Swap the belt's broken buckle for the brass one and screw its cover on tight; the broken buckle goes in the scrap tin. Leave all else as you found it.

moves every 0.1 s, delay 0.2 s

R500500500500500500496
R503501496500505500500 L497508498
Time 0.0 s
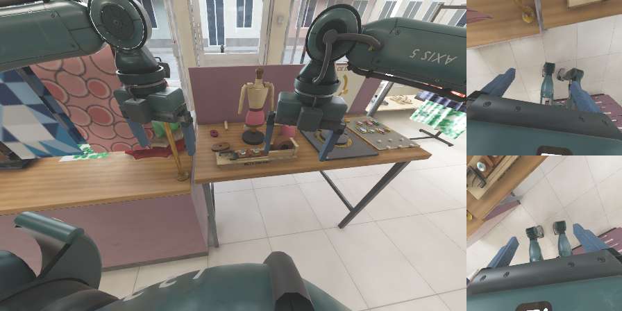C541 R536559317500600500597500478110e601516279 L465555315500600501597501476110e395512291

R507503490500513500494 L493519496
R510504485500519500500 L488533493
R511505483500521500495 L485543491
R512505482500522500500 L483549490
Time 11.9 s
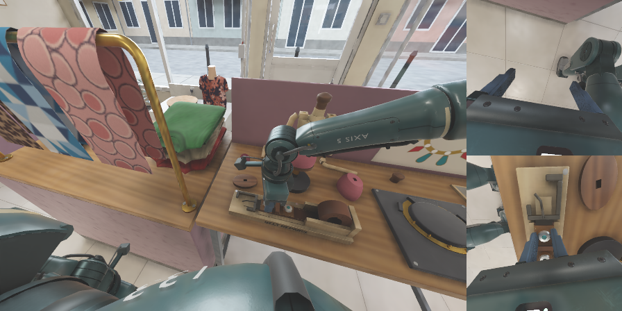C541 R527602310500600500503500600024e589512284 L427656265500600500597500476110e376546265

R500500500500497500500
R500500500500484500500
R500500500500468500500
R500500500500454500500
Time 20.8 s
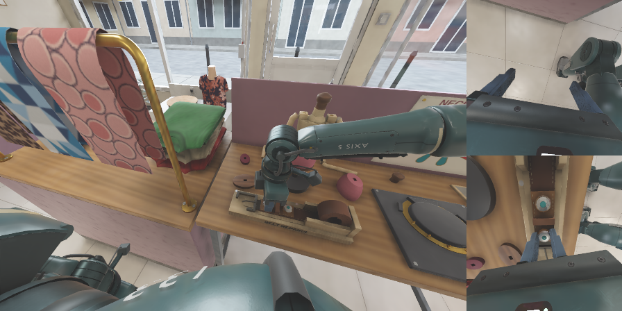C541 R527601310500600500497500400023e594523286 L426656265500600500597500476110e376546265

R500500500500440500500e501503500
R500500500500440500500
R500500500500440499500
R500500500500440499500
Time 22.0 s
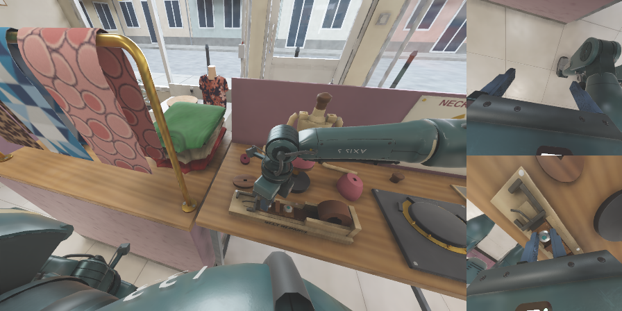C541 R527601310500600500558500581028e596530286 L427656265500600500597500476110e376546265

R500499500500501500500
R500495500500507500500
R500492500500516500500
R500493500500534500500e499491499
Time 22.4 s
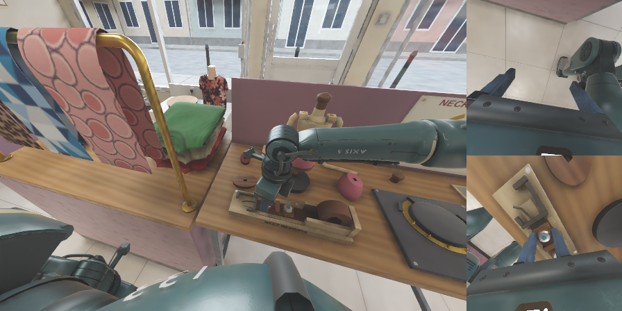C541 R527601310500600500554500584031e596530286 L427656265500600500597500476110e376546265

R500498500500551500500e499491499
R500500500500560500500
R500500500500562500500
R500500500500561500500
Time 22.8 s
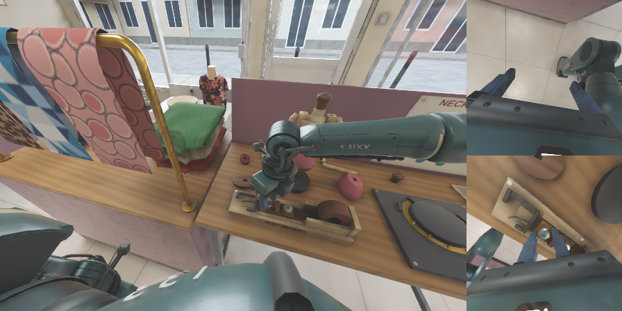C541 R527599310500600500580500561031e596527286 L427656265500600500597500476110e376546265

R500500500500562500500e497494500
R500500500500562500500
R500500500501562500500
R500500500501562500500e498491499
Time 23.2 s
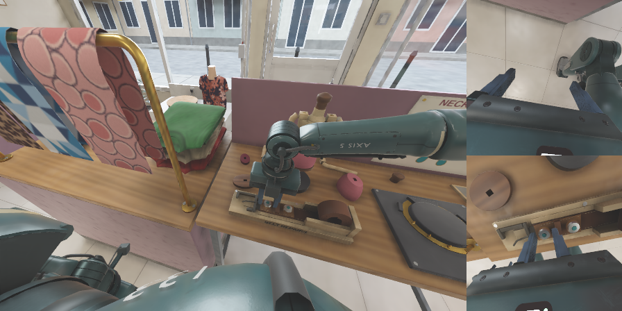C541 R527599310500600500594500465031e595525285 L426656265500600500597500476110e376546265

R500500500500562500500
R500500500500562500500
R500500500500562500500e497491499
R500499500501561500500
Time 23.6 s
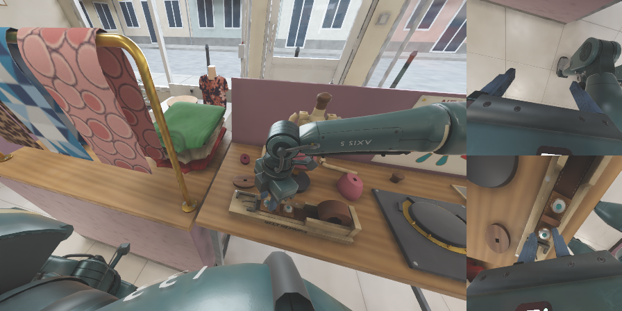C541 R527599310500600500542500409031e594522285 L427656265500600500597500476110e376546265

R500500500501562500500
R500500500500561501500
R500500500500561501500e496489498
R500500500500561500500
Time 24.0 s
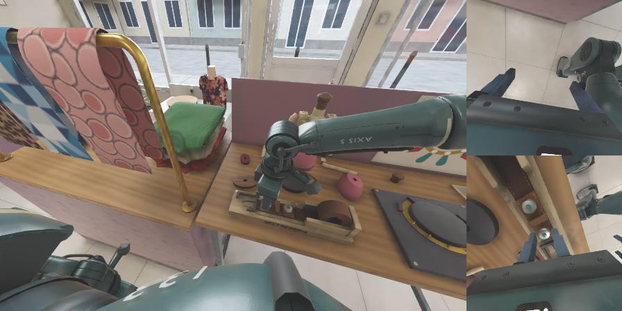C541 R527599310501600500455501411031e593519285 L427656265500600500597500476110e376546265

R499500500500562500500
R500500500500562500500
R500500500500562500500
R500499500500562500500e491484497
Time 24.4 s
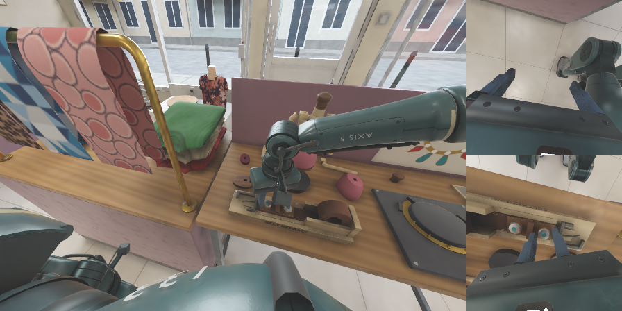C541 R527599310500600500402500479031e591514284 L427656265500600500597500476110e376546265

R500499500500561500500
R500500500500561500500
R500501500500560500500
R500505500500550500500
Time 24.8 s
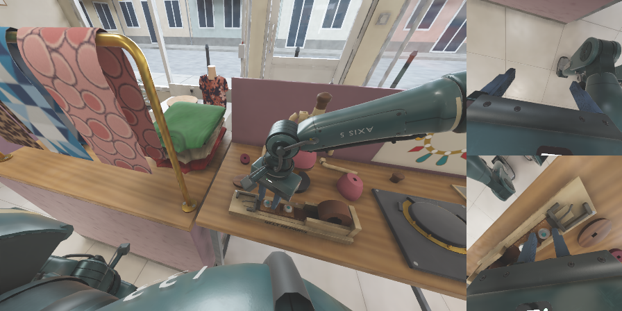C541 R527599310500600500423500564031e588509283 L427656265500600500597500476110e376546265

R500508500500537500500
R500506500500521500500
hold
R500500500
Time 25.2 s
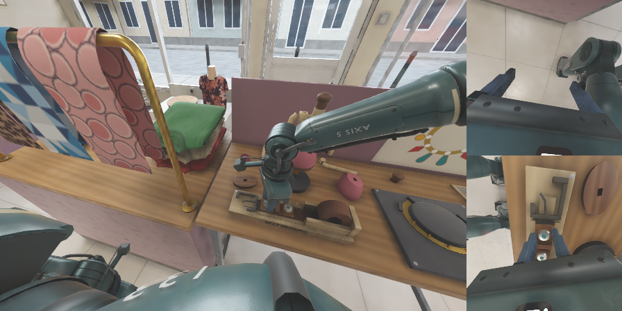C541 R527600310500600500490500600031e584505283 L427656265500600500597500476110e376546265

hold
R500500500500500500469
hold
hold
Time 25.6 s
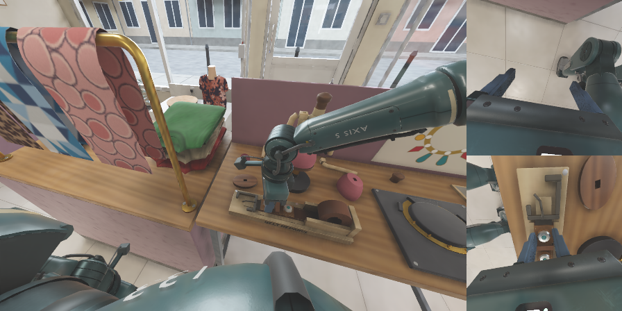C541 R527601310500600500503500600031e583505283 L427656265500600500597500476110e376546265

hold
R500500500500497500500
R500500500500484500500
R500500500500468500500
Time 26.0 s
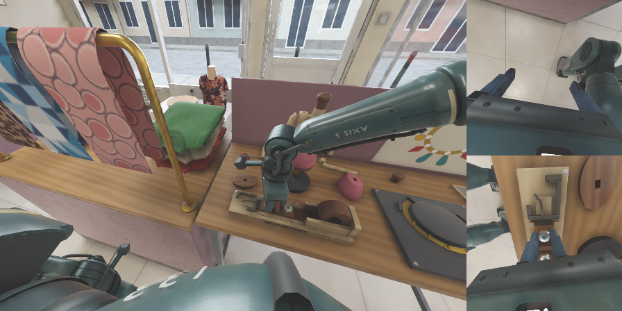C541 R527601310500600500503500600024e583505283 L427656265500600500597500476110e376546265

R500500500500454500500
R500500500500445500500
R500500500500441500500
R500500500500440500500
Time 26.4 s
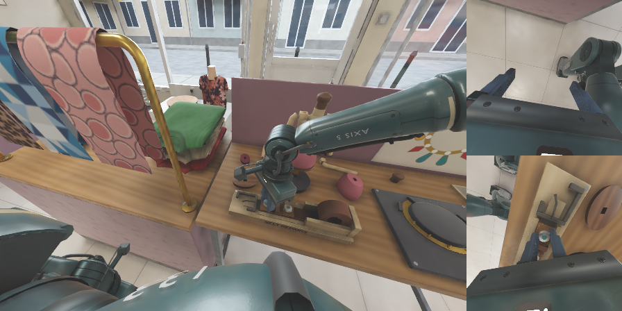C541 R527601310500600500453500588024e586508283 L427656265500600500597500476110e376546265

R500500500500440500500
R500500500500440500500e504510502
R500500500500440499500
R500500500500439499500
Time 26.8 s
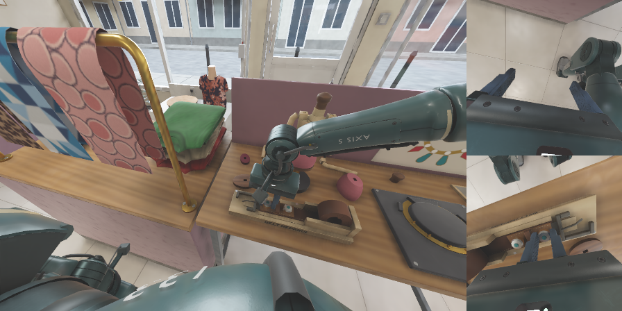C541 R527601310500600500405500531023e590514284 L427656265500600500597500476110e375546265

R500500500500439500500
R500500500500439500500
R500500500500440500500e502506501
R500500500500439499500
